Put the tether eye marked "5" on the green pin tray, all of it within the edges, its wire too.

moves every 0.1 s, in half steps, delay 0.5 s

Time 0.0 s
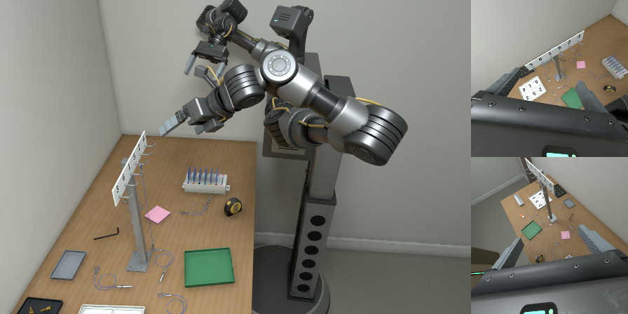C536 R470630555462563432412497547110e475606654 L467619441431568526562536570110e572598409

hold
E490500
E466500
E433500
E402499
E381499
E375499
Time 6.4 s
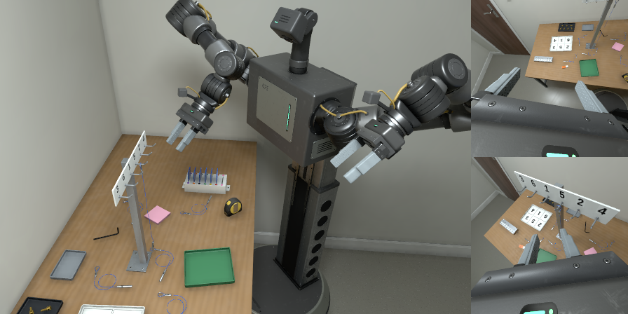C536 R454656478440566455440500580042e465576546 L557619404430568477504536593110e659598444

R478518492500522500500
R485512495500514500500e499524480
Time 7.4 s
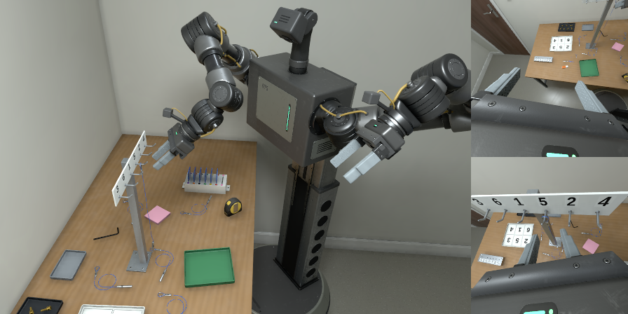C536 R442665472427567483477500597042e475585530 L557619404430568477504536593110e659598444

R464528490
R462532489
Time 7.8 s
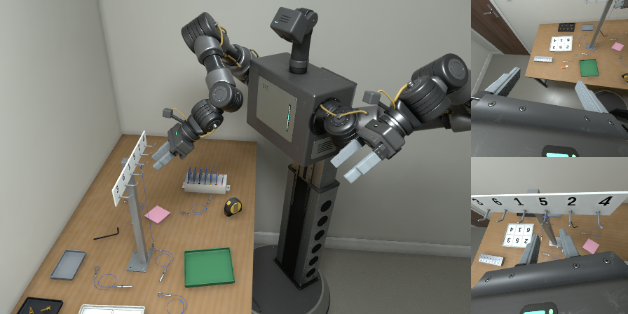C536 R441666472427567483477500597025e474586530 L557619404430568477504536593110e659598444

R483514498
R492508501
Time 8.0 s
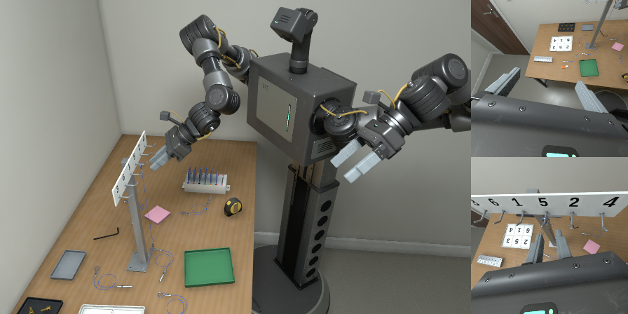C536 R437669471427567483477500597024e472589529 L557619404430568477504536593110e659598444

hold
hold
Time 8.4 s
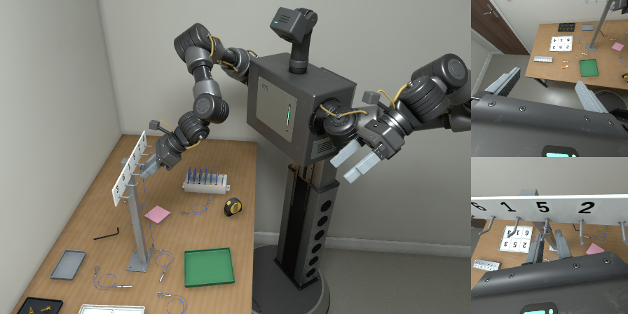C536 R431675469428567483477500597024e469593528 L557619404430568477504536593110e659598444

hold
hold
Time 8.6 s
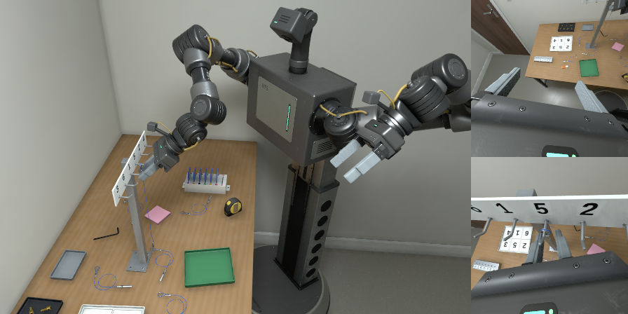C536 R430675469428567483477500597024e469593528 L557619404430568477504536593110e659598444

hold
hold
hold
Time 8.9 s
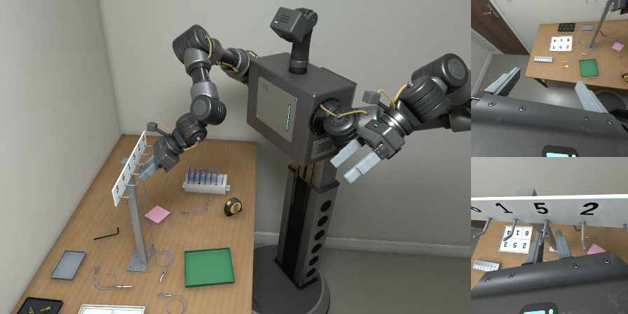C536 R430675469428567483477500597024e469593528 L557619404430568477504536593110e659598444

hold
hold
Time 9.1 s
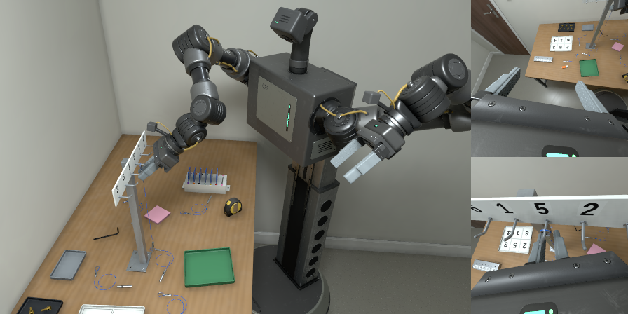C536 R430675469428567483477500597010e469593528 L557619404430568477504536593110e659598444

R504498501
R508494499
R511490499
R514488499
R521484500
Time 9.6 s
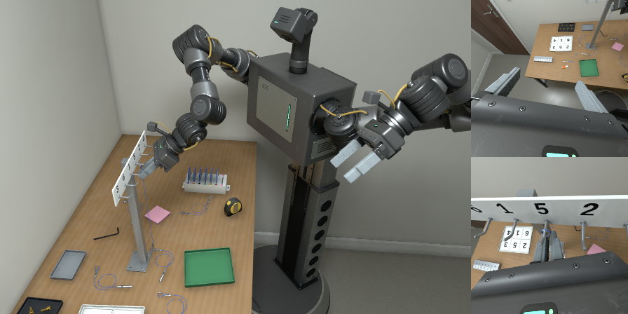C536 R430675469428567483477500597005e469593528 L557619404430568477504536593110e659598444

R525480498
R531478495500494500500
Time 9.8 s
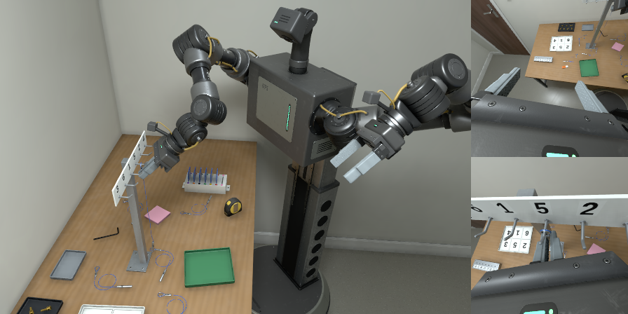C536 R431675469428567483477500597005e469593528 L557619404430568477504536593110e659598444

R535478490500488500500
R533482489500484500500
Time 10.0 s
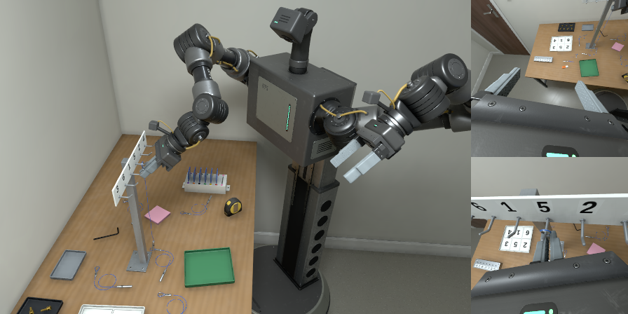C536 R432673469428567483477500597005e470592528 L557619404430568477504536593110e659598444

R532484488500482500500
R532484488500480500500
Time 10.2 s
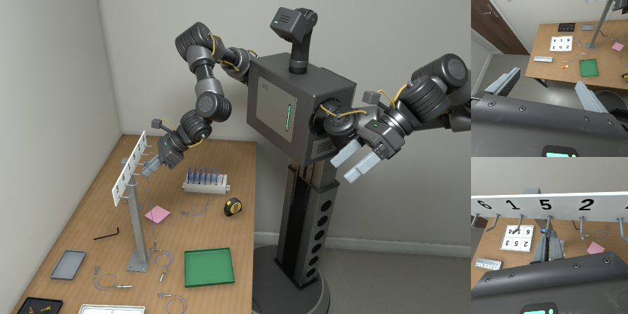C536 R435671469428567483477500597005e472591528 L557619404430568477504536593110e659598444

R536484486500478500500
R536486483500474500500e505478515
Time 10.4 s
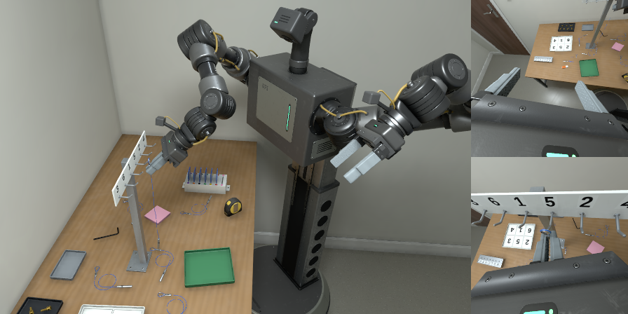C536 R439669468429567480473500596005e473588529 L557619404430568477504536593110e659598444

R537490479500470500500
R531494479500466500500
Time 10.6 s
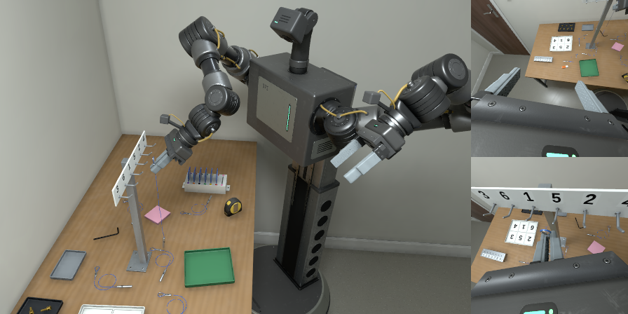C536 R442667466430567475467500594005e474587530 L557619404430568477504536593110e659598444

R527500478500464500500
R523506480501464498500
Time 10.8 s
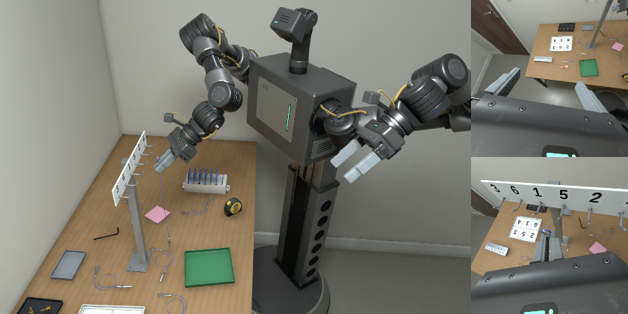C536 R446665465432567470459500591005e474585531 L557619404430568477504536593110e659598444

R521508479500464497500
R521506479498464499500
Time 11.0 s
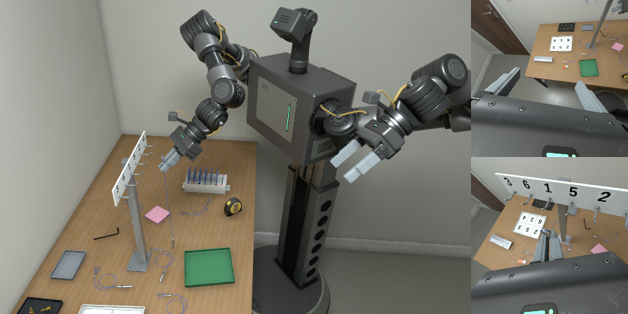C536 R450664463436567463450500586005e474582533 L557619404430568477504536593110e659598444

R523506480500464500500
R524506481500462500500
